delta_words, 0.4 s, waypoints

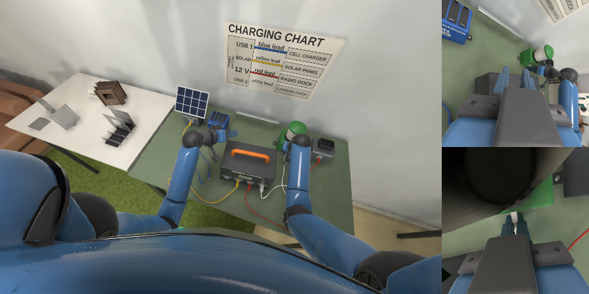R 368 787 460, 11 94 32, 94 0 -34, 11. L 48 597 452, 67 52 53, 74 -56 -38, 28. Base. Camera 829, 0 84 54, 100 0 0

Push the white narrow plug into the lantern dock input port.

R away 1 tipaway 0 open 17 L right 0
